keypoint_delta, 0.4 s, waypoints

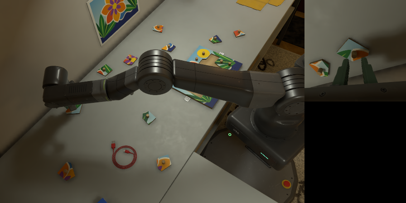R -415 885 592, -15 97 18, -77 0 -63, 24. Base. Camera 937, -6 83 55, 100 8 0

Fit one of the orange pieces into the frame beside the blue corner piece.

R502528502498500499498500499 B500500500
